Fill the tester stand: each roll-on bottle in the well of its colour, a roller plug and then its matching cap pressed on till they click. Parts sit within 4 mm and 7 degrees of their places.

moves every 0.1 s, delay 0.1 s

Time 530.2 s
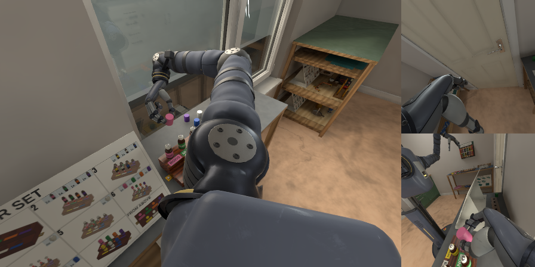C546 R470602367553564444427500431022t515527624i524564625m506563625r490543556l478541551e522555369 L387537175500600500598500478096t515512623i521394624m504394625r487393622l472396602e433542113 E423546

R495528483488497488500
R496527489490497490500
R498522495493498493500
R499515498496499496500
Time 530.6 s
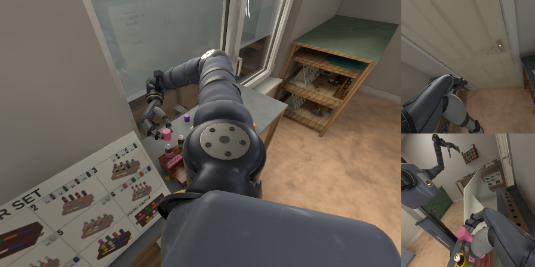C546 R468612359565543437430500428022t515527624i524564625m506563625r490543556l478541551e509557370 L387538175500600500598500478096t515512623i521394624m504394625r487393622l472396602e433542113 E423546

R500509499
R501504500
R501501500500500500500
R500500500
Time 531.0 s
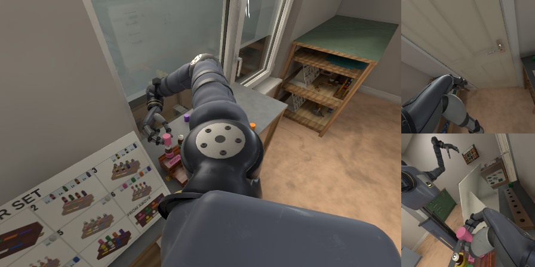C546 R468617358567538436431500427022t515527624i524564625m506563625r490543556l478541551e503559370 L387538175500600500598500478096t515512623i521394624m504394625r487393622l472396602e433542113 E423546

Rt502528490
hold
hold
R499508500503500501500
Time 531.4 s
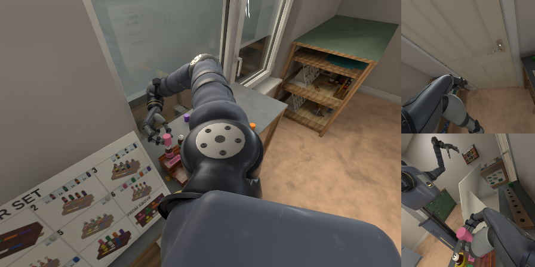C546 R468617358567537436431500427022t514527624i524564625m506563625r490543556l478541551e503559370 L387538175500600500598500478096t515512623i521394624m504394625r487393622l472396602e433542113 E423546

R498516499505500502500e499507500
R498519499e497510499
R499518500
R500514500
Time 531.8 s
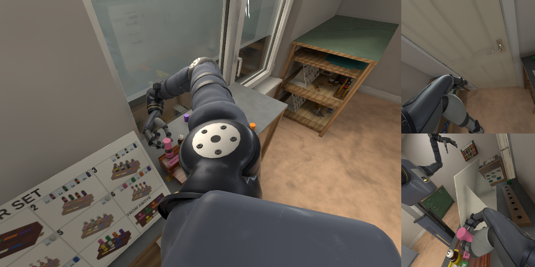C546 R467624358567541438431502427022t514527624i524564625m506564625r490543556l478541551e502562370 L387537175500600500598500478096t515512623i521394624m504394625r487393622l472396602e433542113 E423546

R500510500
R500505500
hold
hold
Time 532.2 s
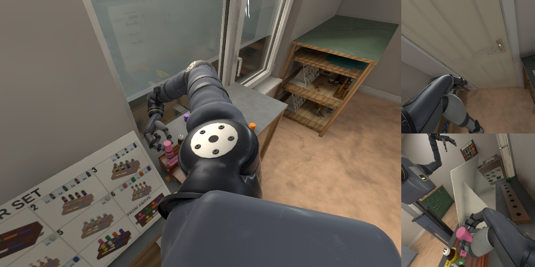C546 R467626358567541438431502427022t516527624i524564625m506563625r490543556l478541551e500563370 L387537175500600500598500478096t515512623i521394624m504394625r487393622l472396602e433542113 E423546

hold
R500501500t501521493i498488496m499491496
R500500500t500507498i499496499m500497499
R500499500t500499500i500501500m500501500
R500497500t500498500i500502500m500502500
R501487500t500497500i500503500m500503500
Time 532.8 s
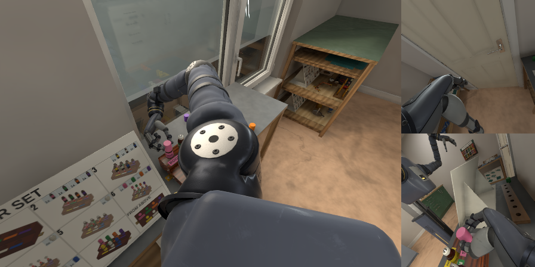C546 R467626358567541438431502427025t516524624i524565626m506565625r490543556l478541551e501563369 L387537175500600500598500478096t515512623i521394624m504394625r487393622l472396602e433542113 E423546

R501477500501501501500t500497500i500504500m500504500
R501477499504502504500i500504500m500505500r500500503l500500503
R502482499508503508500t499500500r500499504l500499503
R504489500511504511500r500498507l501498506
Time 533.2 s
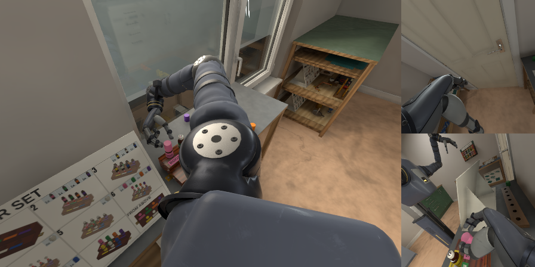C546 R467618358564547439430502429033t516522624i524570626m506569625r490542558l478541552e510558370 L387537175500600500598500478096t515512623i521394624m504394625r487393622l472396602e433542113 E423546

R504493501512505512500l500499503
R505495501512505512500r500501503l500500503
R505496500512505512500r500500502l500500502
R505497500513506512500r500500502
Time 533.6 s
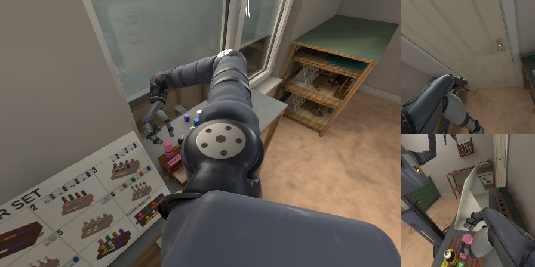C546 R468616358549567445425501434033t515522624i524571626m506571625r490541563l478540557e526555368 L387537175500600500598500478096t515512623i521394624m504394625r487393622l472396602e433542113 E423546

R506497500514506511500
R506497500514505511500r500499501l501500501
R506498500514505511500r500499501e533502485
R506499499514505510500
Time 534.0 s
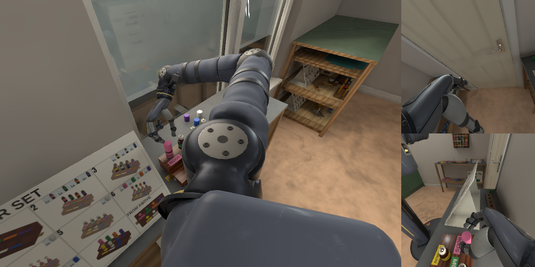C546 R470615359532585458420501441033t515522624i524571626m506571625r490540565l479540559e541554363 L387537175500600500598500478096t515512623i521394624m504394625r487393622l472396602e433542113 E423546

R506499499514505510500l500499501
R505499499514505510500
R505499499514505510500
R506499499515505510500
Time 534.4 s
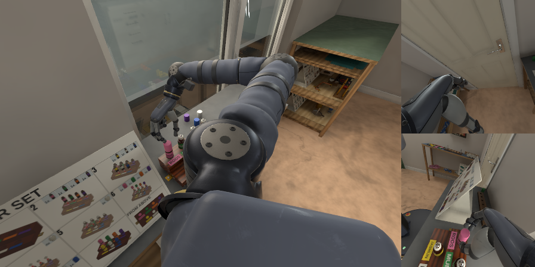C546 R471616359516595475415501447033t515522624i524571626m506571625r490540566l479539560e555554356 L387537175500600500598500478096t515512623i521394624m504394625r487393622l472396602e433542113 E423546

R506499499515505509500
R505499499512505507500
R503500499510504506500
R502501500507503504500
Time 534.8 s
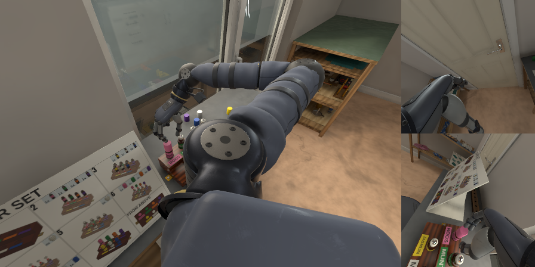C546 R473615360503600494411500454033t515522624i524571626m506571625r490540566l479539560e564554348 L387537175500600500598500478096t515512623i521394624m504394625r487393622l472396602e433542113 E423546

R501503500504501502500
R501506500502500501500
R501510500
R500513500e500505500
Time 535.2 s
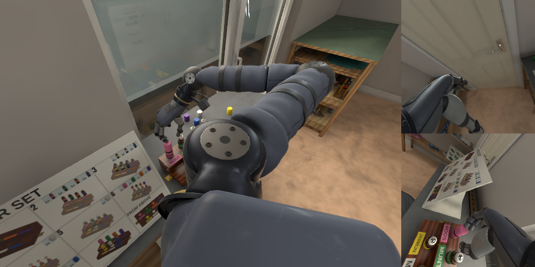C546 R474617360500600500411500455033t515522624i524571626m506571625r490540566l479539560e566554346 L387537175500600500598500478096t515512623i521394624m504394625r487393622l472396602e433542113 E423546

R500514500
R501517500
R501522502
R503521502i500504502m500503502
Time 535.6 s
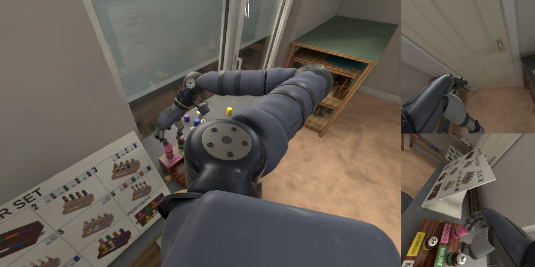C546 R472620360498600500411498455030t515522624i524567624m506568624r490540566l479539560e565556348 L387538175500600500598500478096t515512623i521394624m504394625r487393622l472396602e433542114 E423546

R504521503i500507503m500506503
Ri500508503m501507503
R505520504501500496500i500510504m501509504
R505518504t500497500i500515504m501513504
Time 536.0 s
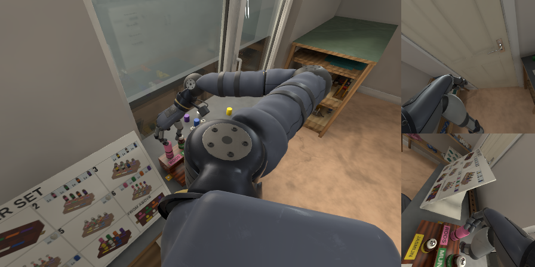C546 R472620360496600499411496455028t515523624i523565623m506565623r490540566l479539560e565557348 L387538175500600500598500478096t515512623i521394624m504394625r487393622l472396602e433542114 E423546

R504508504i500516504m501514504
R503496504i501517504m501514504
R498489505502498497500i501514502m501510502
R492483506502495499500i500502500m501504501
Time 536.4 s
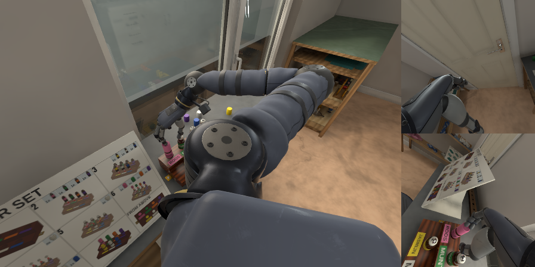C546 R473618360498600500411498455045t515520624i524581627m507580627r490540566l479539560e566555346 L387537175500600500598500478096t515512623i521394624m504394625r487393622l472396602e433542113 E423546

R483484511503490500500i500493499m500495499
R474490519504485502500i500491498m499493498
R468497525504483503500m499494498
R467501527504483503500
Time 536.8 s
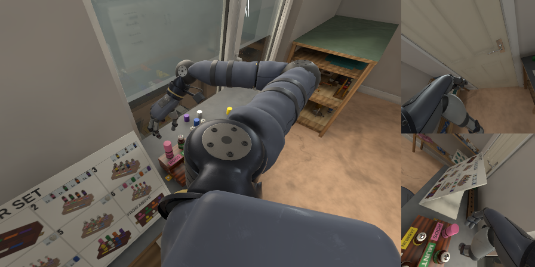C546 R466613366497600503418500443042t515519624i524576626m507577626r490540566l479539560e558556353 L387537175500600500598500478096t515512623i521394624m504394625r487393622l472396602e433542114 E423546

R468503526504483503500
R469505524504482504500m500499500
R470512521504482504500
R473520518504483504500
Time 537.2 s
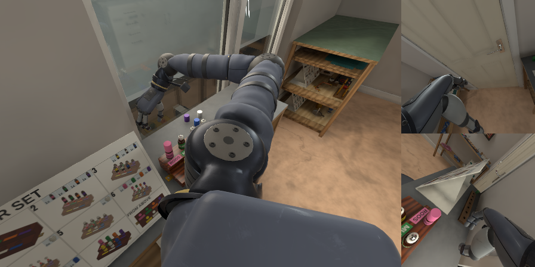C546 R451615378490599507438499422040t515519624i524574625m506574625r490540566l479539560e536555365 L387537175500600500598500478096t515512623i521394624m504394625r487393622l472396602e433542113 E423546

R479525512503485504500
R486526506503487504500
R494521501502490503500
R499514499501494502500
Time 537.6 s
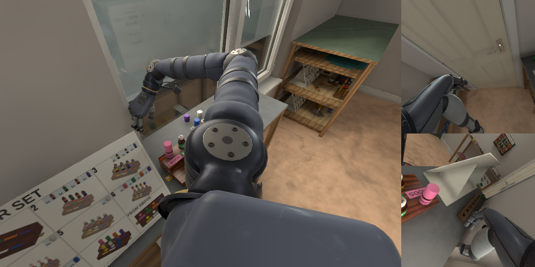C546 R442625382483598508456500410039t515520624i524574625m506574625r490540566l479539560e525555368 L387538175500600500598500478096t515512623i521394624m504394625r487393622l472396602e433542113 E423546

R500507499
R500502499500499501500
hold
hold
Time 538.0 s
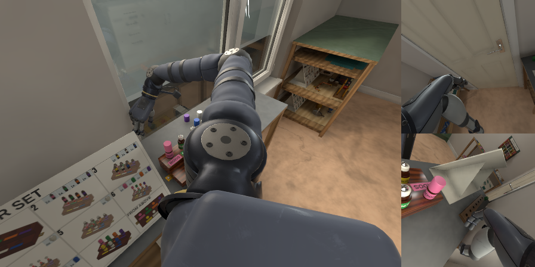C546 R442628382481598508460500408039t515520624i524574625m506574625r490540566l479539560e524555369 L387538175500600500598500478096t515512623i521394624m504394625r487393622l472396602e433542113 E423546

R497500497503497500500
R493500493505493501500
R488500487507490502500
R484500482508488502500
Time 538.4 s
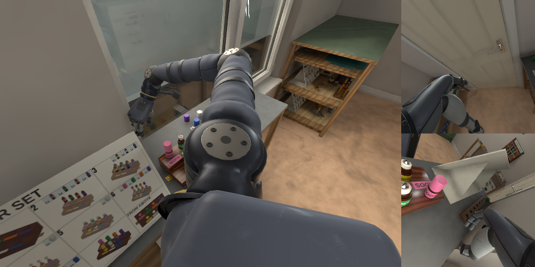C546 R440628380479597511466504406039t515520624i524574625m506574625r490540566l479539560e522555369 L387537175500600500598500478096t515512623i521394624m504394625r487393622l472396602e433542113 E423546

R476500473506491502500
R467500465504495501500
R463500461502497501500
R462500461502497501500
